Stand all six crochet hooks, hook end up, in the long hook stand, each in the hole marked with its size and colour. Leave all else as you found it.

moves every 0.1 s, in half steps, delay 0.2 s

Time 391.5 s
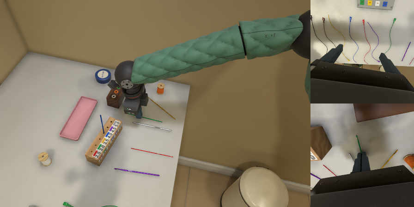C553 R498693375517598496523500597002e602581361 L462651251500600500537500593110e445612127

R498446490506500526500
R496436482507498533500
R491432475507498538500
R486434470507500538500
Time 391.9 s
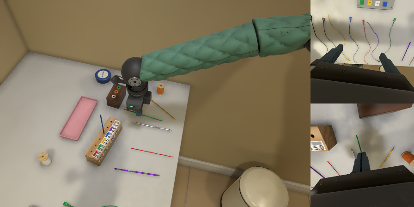C553 R497686373503600499523500597002e610580362 L462651251500600500537500593110e445612127

R482440466507500538500
R480444460507500538500
R479446455508498536500
R475448453508498536500e526502498
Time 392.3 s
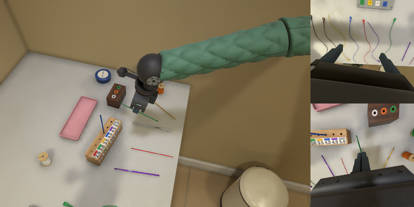C553 R494673367476597505523501597002e627581363 L462651251500600500537500593110e445612127

R472454451507500538500
R471458448509500539500
R470462450508500536500
R467464451508498536500
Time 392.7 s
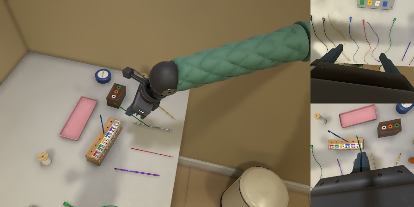C553 R488663358451586511522501597002e637582362 L462651251500600500537500593110e445612127

R465470452507498538500
R465472452509498539500
R465478454509498539500
R465482459507498538500
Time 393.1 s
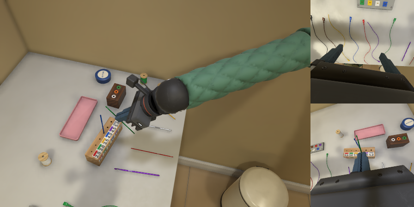C553 R481657348430570515521501598002e639583363 L462651251500600500537500593110e445612127

R464486465507500538500
R463488467509500539500
R464492474509500539500
R466494482507498538500e465558520
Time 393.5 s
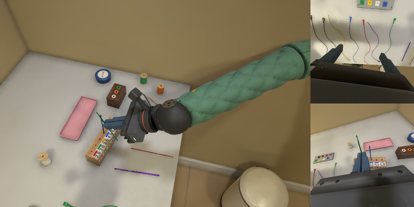C553 R473654340414548518521500598002e637595368 L462651251500600500537500593110e445612127

R473498490507498533500e466540513
R479500493506498526500
R487500495504500518500
R492500498503500511500
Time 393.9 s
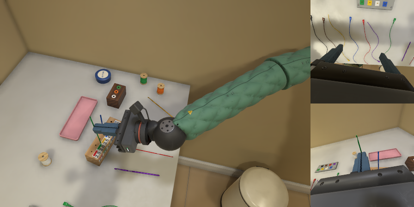C553 R466654337405524519520500598002e632608372 L462650251500600500537500593110e445612127

R496496498502500505500
R500494500
hold
hold
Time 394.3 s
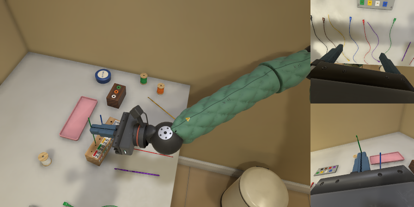C553 R464654336403517519520500598002e630612374 L462651251500600500537500593110e445612127

hold
hold
R500498496
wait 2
R501496498
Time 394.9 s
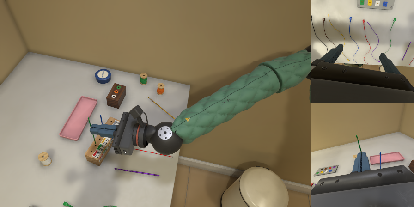C553 R464654336403518519520500598002e630612374 L462651251500600500537500593110e445612127

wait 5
R501506498
R502516501
R502520501
R501516498e484496500
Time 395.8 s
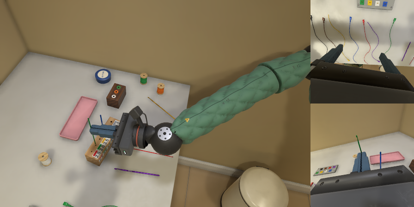C553 R464656337404518519520500598002e629612374 L462651251500600500537500593110e445612127

R501508498e479494498
R502500496e485494499
hold
hold
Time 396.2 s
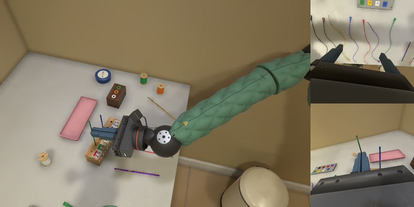C553 R464659337404518520520500598002e628613374 L462651251500600500537500593110e445612127

R501516498
R501534498e472504501
R501540498e469494499
R501532498500500500511e473494499
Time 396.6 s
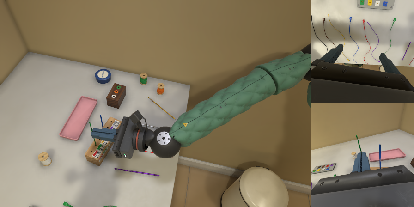C553 R464662337404518520520500598002e628613374 L462650251500600500537500593110e445612127

R502516496
hold
hold
R501496498
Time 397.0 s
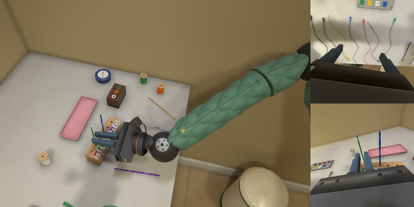C553 R464668337404518520520500598013e625613374 L462651251500600500537500593110e445612127

hold
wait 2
R514494496497502494500
R529490497494504486500
R545486501490508476500e534480496
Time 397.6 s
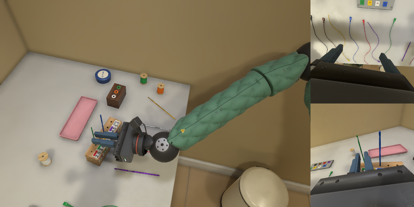C553 R464668337404518520520500598013e625613374 L462651251500600500537500593110e445612127

R557488508485510469503e543498496
R563492518482512466500e551510498
R565492528482512466505e550506495
R563498536482510466500
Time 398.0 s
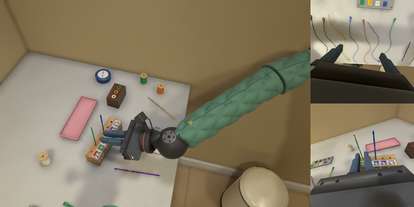C553 R472667338409534522525504597013e634611373 L462650251500600500537500593110e445612127

R563498543482510466500
R564498550482512466500
R563502556483512464504
R562506562483512464500
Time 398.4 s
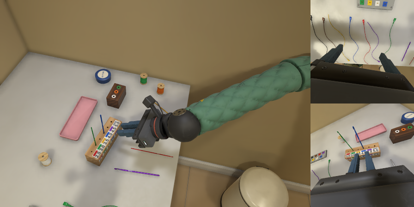C553 R486666345422558523534510593018e647613372 L462651251500600500537500593110e445612127

R559508563482510466503e515506497
R556510566483510464500e509504500
R554512565483512464500e496490500
R551516566483512464500
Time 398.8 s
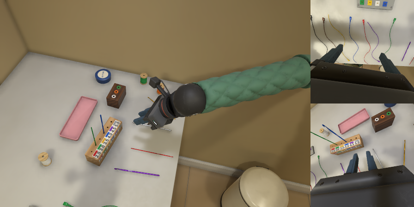C553 R498668357440578519544512589025e655617371 L462651251500600500537500593110e445612127

R547516566485512465500
R542518566485512465500
R538520561485512465500
R532524555483512464500
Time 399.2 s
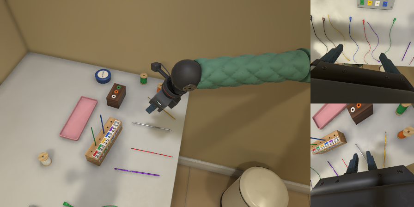C553 R509672371462592511553512584025e656616370 L462651251500600500537500593110e445612127

R525526547483512464500
R518528539485512465500
R512528529486510467500
R507526522486508472500
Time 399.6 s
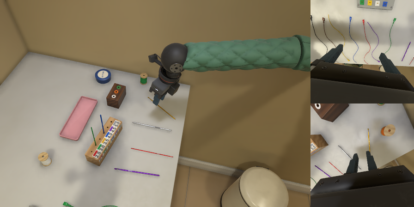C553 R515678383488599501562507578025e647605370 L462651251500600500537500593110e445612127

R502520513487508477500
R500512504492506485500
R500506500497502489500
hold
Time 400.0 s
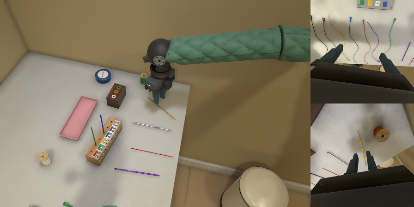C553 R516684388508599490568502573025e633597369 L462651251500600500537500593110e445612127

hold
hold
hold
R501508498
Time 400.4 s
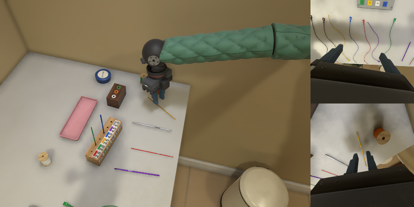C553 R516685389513599488569500573025e629595369 L462650251500600500537500593110e445612127

R502520496
R504528497
R503526499
R501520498
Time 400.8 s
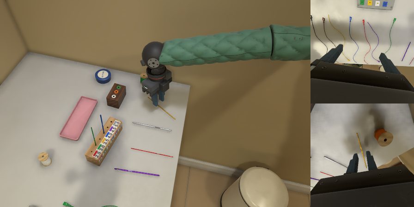C553 R516688389513599488569500573025e628596369 L462651251500600500537500593110e445612127

R502510496
R502502496
hold
R502498496500500500476
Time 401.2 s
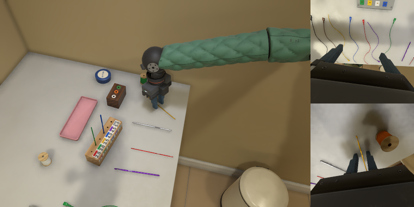C553 R516693389513599488569500572025e627597370 L462651251500600500537500593110e445612127

hold
hold
hold
hold
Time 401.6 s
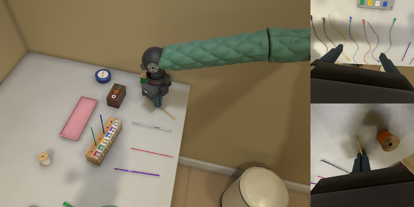C553 R516693388512599488569500573002e627597370 L462651251500600500537500593110e445612127

R503498499
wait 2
R502484496503498506500
R500466496508496515500
R497446489512494524500
R490434481515490531500
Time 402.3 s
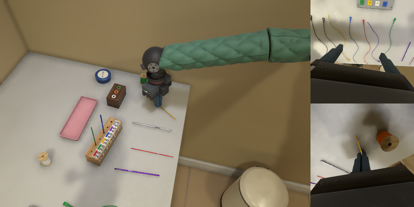C553 R516692388511599489569501573002e629597370 L462651251500600500537500593110e445612127

R484434471519490533500 L502496496
R476438464519490533500e545526501
R469440456518490534500
R466444453516488534500
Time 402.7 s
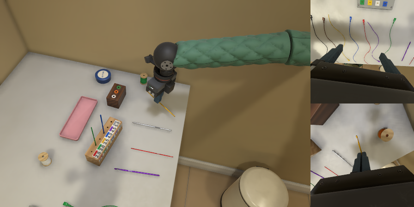C553 R514680385491600500563506577002e643601369 L462650251500600500537500593110e445612127

R462446448516488534500
R458450443518490534500
R454452442517490536500
R452458438517488536500
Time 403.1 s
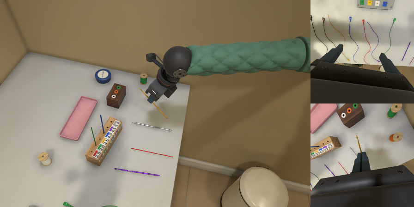C553 R506669376467594511555510583002e651608370 L462650251500600500537500593110e445612127

R448460436517488536500
R447464438518490534500
R445468441518490534500e471486503
R447474442518488534500
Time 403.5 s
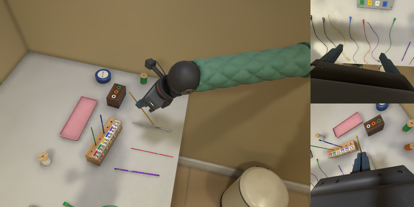C553 R496661364443580519545512588002e652608369 L462650251500600500537500593110e445612127

R447478447518488534500
R448480449517488536500
R448484454517488536500
R450488462518490534500
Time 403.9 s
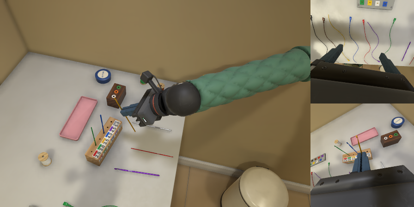C553 R484655352424561523536509593002e647606370 L462650251500600500537500593110e445612127

R453494468518490534500
R457498475516488534500
R468500488514490530500
R476502494512492524500
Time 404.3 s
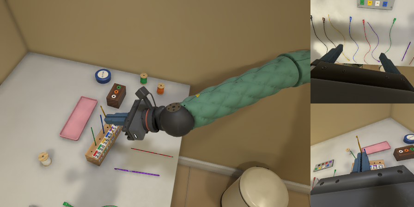C553 R473653344410538523527505596002e640609372 L462650251500600500537500593110e445612127

R485502499509496516500
R491500500506498510500
hold
R501496498501500503500
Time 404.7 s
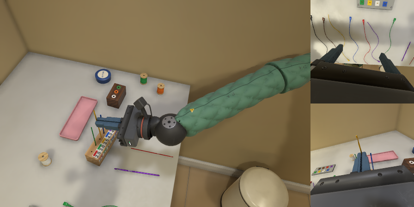C553 R467654342404520520520500598002e636616374 L462650251500600500537500593110e445612127

hold
hold
hold
hold
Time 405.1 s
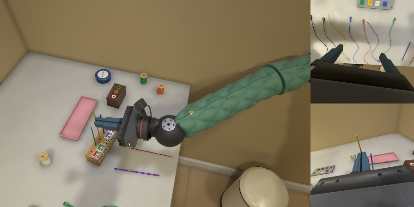C553 R466654343404517520520500598002e636617374 L462650251500600500537500593110e445612127

R501496498
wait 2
R501506498
R501516498e486494501
R501520498e479496500
R502516496e484490500
R502510496
